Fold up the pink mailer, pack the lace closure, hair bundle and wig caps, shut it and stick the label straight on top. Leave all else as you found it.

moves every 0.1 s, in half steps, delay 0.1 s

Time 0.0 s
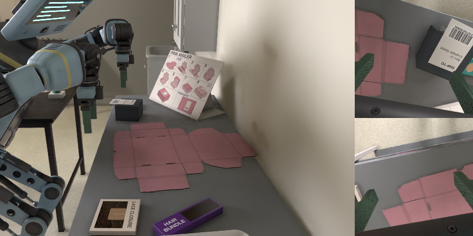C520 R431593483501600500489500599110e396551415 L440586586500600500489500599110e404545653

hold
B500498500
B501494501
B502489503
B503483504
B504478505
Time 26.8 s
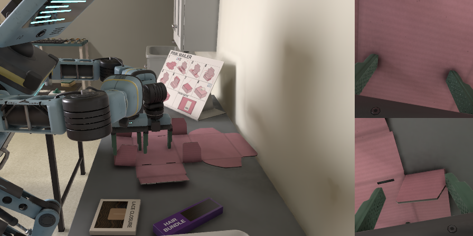C520 R462617489499600500402499481079e450558413 L477632522500600500598500519100e429571581

R551474509502500498491 L500534500
R555484510
R559494510500500496490
R559504510
R555514508500500498494
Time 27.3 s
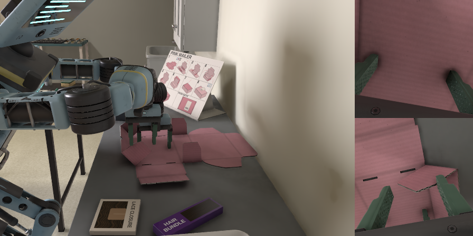C520 R474612491499600500402499481061e452557418 L477632522500600500598500519100e429571581

R549524507
R539530506
R525526503
hold
hold
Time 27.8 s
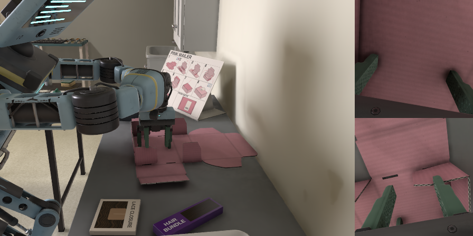C520 R483615493500600500402500481054e453559422 L477632522500600500598500519100e429571581

hold
L500492500502500500479
L500448500502500500460
L504408500500500498466
R496510498 L494400501500500498467e498444504
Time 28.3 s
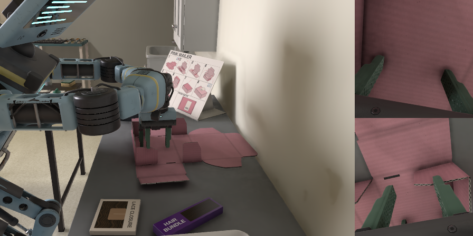C520 R483615493499600500402500481054e453560422 L477622522500600500598500519062e429566582

L466424502e492452521
L438452503500500500488
L416484505
L414510503498500500494
L444550502
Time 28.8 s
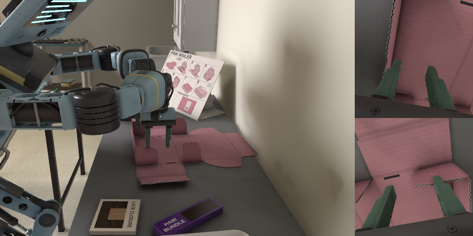C520 R483615493500600500402500481054e453559422 L461612523501600500598499519030e426560592

L478578500500500502500e497534512
L496560500
L500522500
hold
L500500500500500500485
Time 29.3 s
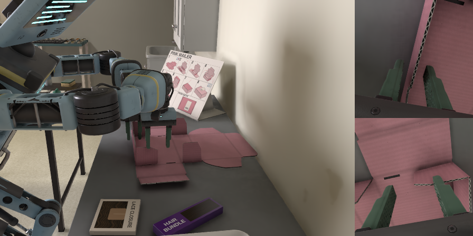C520 R483615493500600500402500481054e453559422 L458623523500600500598500519030e426565593

hold
hold
hold
L502500500500500500485
hold
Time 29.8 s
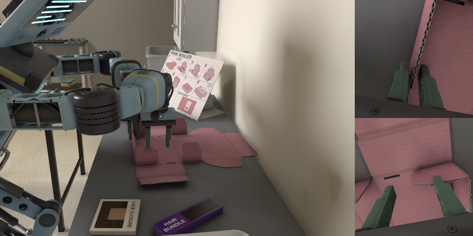C520 R483615493500600500402500481054e453559422 L458623523500600500598500518003e426565593

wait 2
L502502500
L502506500
L502510500
L502516500
L504520500
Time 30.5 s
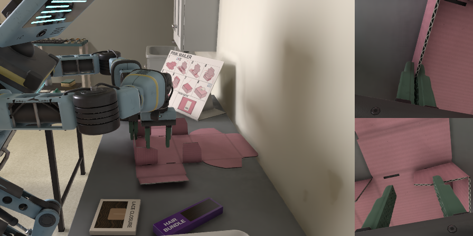C520 R483615493500600500402500481054e453559422 L457623523500600500598500518002e426565593

hold
hold
R514482502500500500504
R533454507500500500520
R560456512
R576482516500500500518
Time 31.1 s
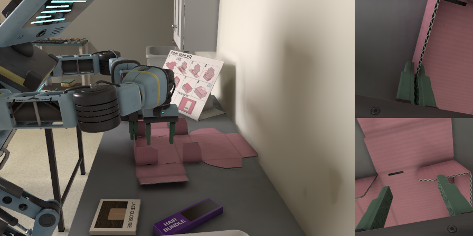C520 R488609494500600500402500481074e453557426 L457623523500600500598500518002e426565593

R586498517
R586504517500500500511
R572526512e503510566
R555550510
R533570505
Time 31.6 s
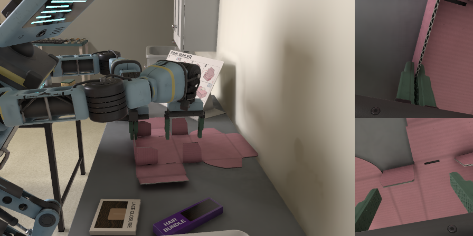C520 R507611498499600500402499481100e455560443 L458623523500600500598500518002e426566593

R510576501500500498496
R490542497
R475498495500500500490
R471470495
R465470494500500502493
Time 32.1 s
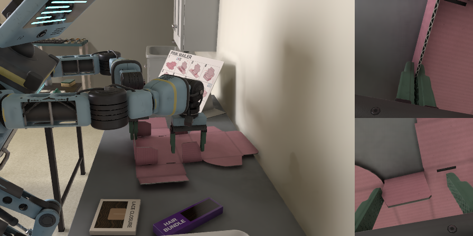C520 R507619497501600500402501481090e455563439 L458623523500600500598500518002e426566593

R459472492e498478464
R455478491498500504493e496478466
R451482489
R449490489498500504493
R449498489
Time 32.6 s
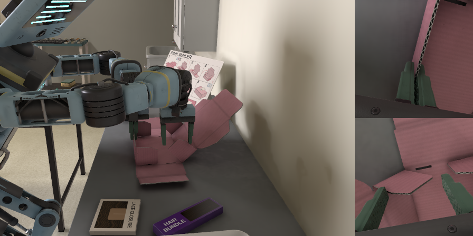C520 R496612495501600500402501482072e454559429 L458623523500600500598500518002e426565593

R451506491500500502493
R453514491
R459520492500500504494
R473530495e499506488
R490536497
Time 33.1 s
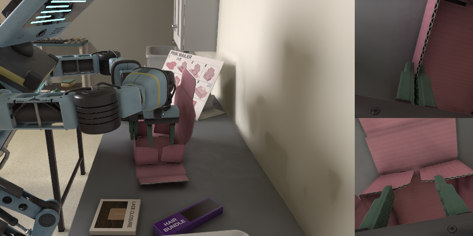C520 R484615493501600500402501482058e453560422 L458623523500600500598500518002e426565593

R500532498
R500532498
hold
R500532498
L504502500500500500500
hold
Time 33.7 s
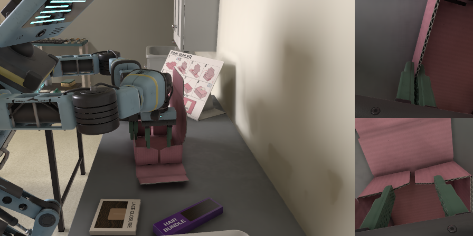C520 R484615493500600501402501482057e453560422 L458623523500600500598500518002e426566593

hold
hold
L502502500
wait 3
L504502500500500500514
hold
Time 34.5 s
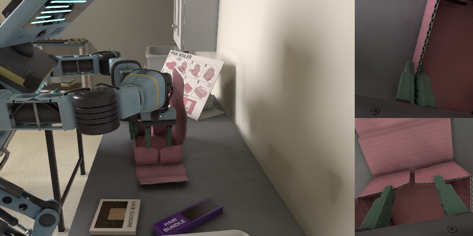C520 R484615493500600501402501482057e453559422 L458623523500600500598500517012e426566593

hold
hold
L502502500500500502505
L502480502500498500500
L502446502
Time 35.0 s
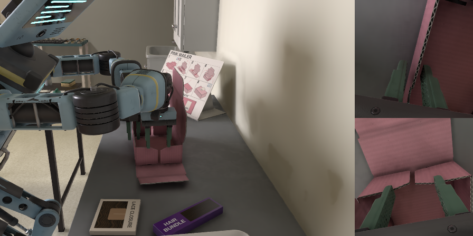C520 R484615493500600501402501482057e453559422 L458619523500600500598500518021e426565593

L504432522500488500500
L507442551500472502496
L508462580500458500500e468476562
L510482595500450500494e461484571
L511496603500448502500
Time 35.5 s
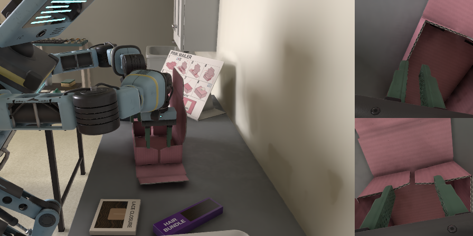C520 R484615493501600501402501482057e453560422 L459608538501600500589499545013e420558604

L511500605500446502497
L511502603500444500500
L513508601500442500500
L516516597500440500500e459502547
L520526590500438500500
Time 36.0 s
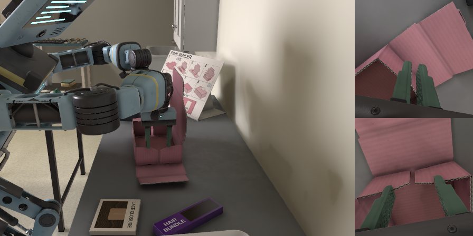C520 R484615493501600501402501482057e453559422 L462609565500600500554500584009e408560620

L521530586500438500500
L521536584502438500491
L521536582502436500500
L521538582500436500500
L517554567500450500500e485520514
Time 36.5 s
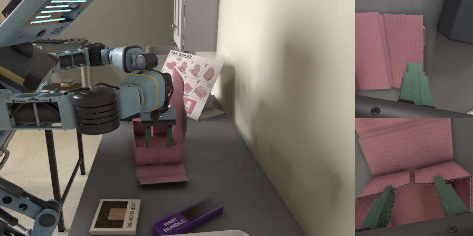C520 R484615493501600501402501482057e453559422 L467618587500600500498500600000e401564627

L512578541500468500500e493526507
L508570517502484500500
L505534506
L502508500500500500500
hold
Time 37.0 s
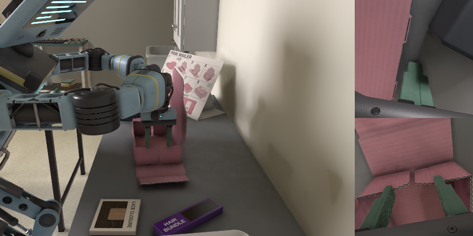C520 R484615493501600501402501482057e453560422 L468630593500600500482500598000e400569628

hold
hold
L504500500
L506502499
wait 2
L504498498
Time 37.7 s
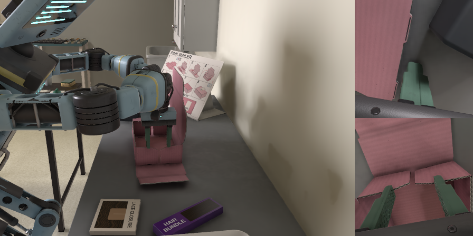C520 R484615493501600501402501482057e453560422 L469630593500600500483500598000e400569628

L506486479500500498500
L510470461501500494500
L511456457503500490500
L511448457501500488500
L513448452500500484500
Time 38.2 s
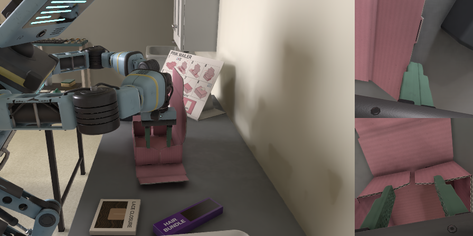C520 R484615493501600501402501482057e453560422 L470620586507600502482499598000e402565626

L513450454502500480500e504474496
L513452452504500477500e502470496
L513458448503500475514
L516464446499500472500
L517472450493498469533
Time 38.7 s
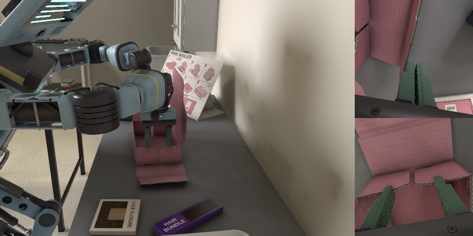C520 R484615493500600501402501482057e453559422 L473608573528596504482501598014e403559625

L517478454488498465500
L517486456486498465532
L517498452485498469500
L516510446481498474532e502518500
L514526444478498478500
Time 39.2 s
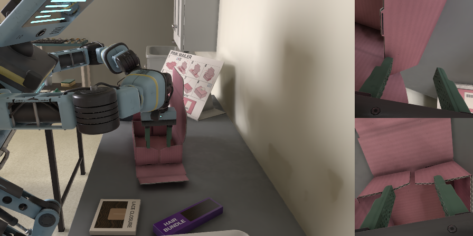C520 R484615493501600501402501482057e453559422 L476605560555583493483519597074e402562626

L511540449478498484500
L509542457485498492494
L508538463494500499474
L509528469502500502500
L507522475508500503485
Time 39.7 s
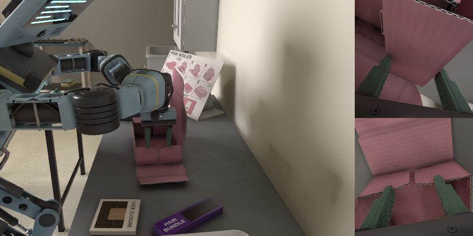C520 R484615493501600501402501482057e453559422 L478614548561578486483530594050e406570623

L504522485519502504500
L503528494529502507494e533486466
L502536496533500509500e536486460
L502546496529500509489
L502554502521502508500
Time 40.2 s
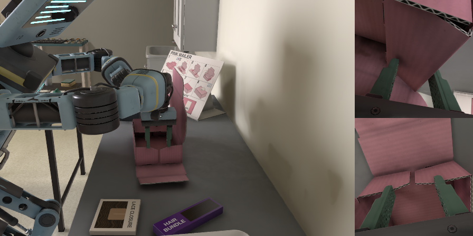C520 R484615493501600501402501482057e453559422 L478617549559580507481506598035e414566614

L502564498515504508506
L502546502525502509500
L503518508539500510494e533484450
L503500510533500507500
L503502508517500504490
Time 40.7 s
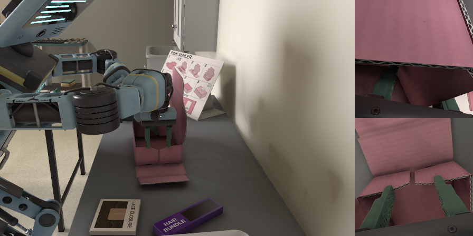C520 R484615493500600501402501482057e453559422 L478625549555580526483480597042e420566606

L501506510506498503490
L501506510504498504490
L501508512502498502490
L501508512500498502490
L501508512498496500490
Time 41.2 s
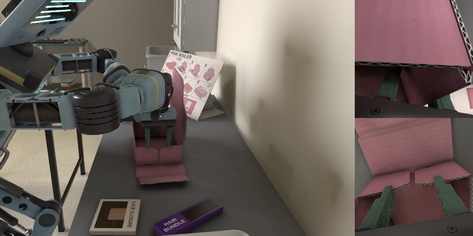C520 R484615493500600501402501482057e453559422 L478625550555581521484485598029e418567608

L501510512494496501490
L501520510494496501490
L501530510498496500490
L501532510502496502490
L501532510
